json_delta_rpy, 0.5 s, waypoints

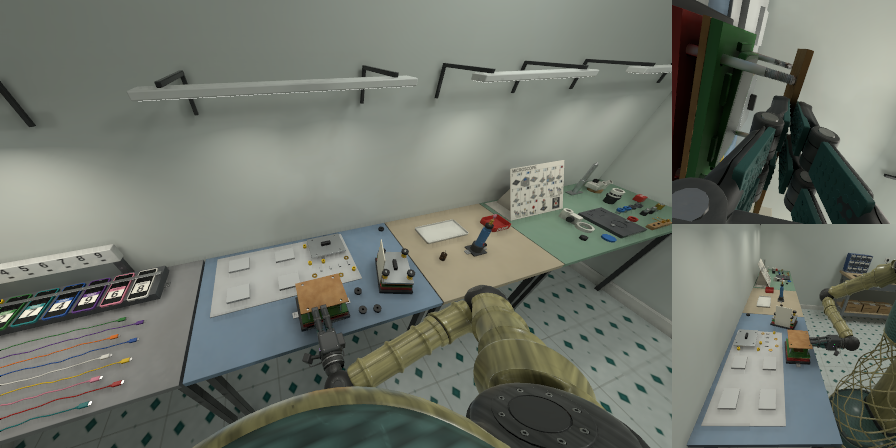R 527 -104 110, 100 -3 -2, 2 0 100, 4. Base. Camera 131 -28 830, 73 -25 -64, -32 -95 0

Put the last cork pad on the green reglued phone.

{"arm": {"position": {"x": 0.0, "y": 0.0, "z": -8.0}, "rotation": {"roll": 0.0, "pitch": 0.1, "yaw": 0.1}, "grip": 0.00}, "base": {"forward": 0.1, "left": 0.0, "turn_left": 0.0}}
